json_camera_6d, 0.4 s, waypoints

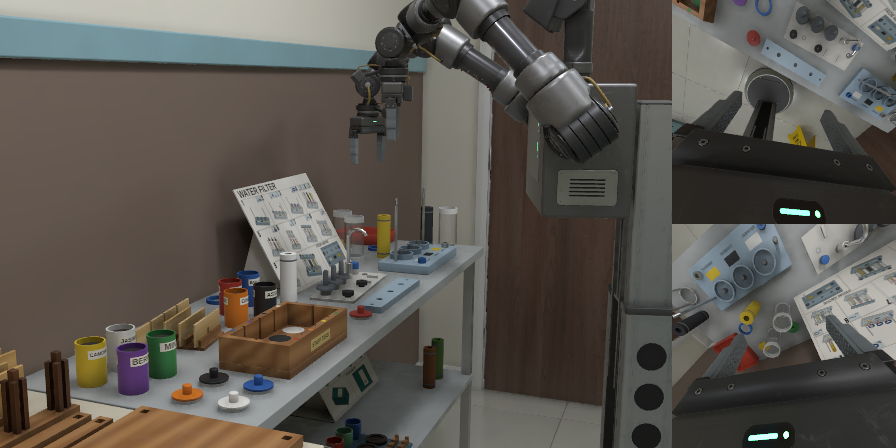R 91 -187 2349, 0 99 17, -64 13 -76, 110. L 133 -211 1920, 0 99 17, 14 -17 98, 110. Base. Camera 528, 0 -99 -17
{"right": {"position": [0.091, -0.187, 2.349], "rotation": [0.771, 0.108, -0.628, -0.637, 0.132, -0.759], "gripper": 0.110}, "left": {"position": [0.133, -0.211, 1.920], "rotation": [-0.991, -0.020, 0.135, 0.136, -0.170, 0.976], "gripper": 0.110}, "base": [0.000, 0.000, 0.000]}

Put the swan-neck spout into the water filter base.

{"right": {"position": [0.091, -0.187, 2.350], "rotation": [0.770, 0.108, -0.629, -0.638, 0.130, -0.759], "gripper": 0.110}, "left": {"position": [0.134, -0.211, 1.921], "rotation": [-0.991, -0.021, 0.135, 0.137, -0.169, 0.976], "gripper": 0.110}, "base": [-0.065, -0.007, 0.223]}
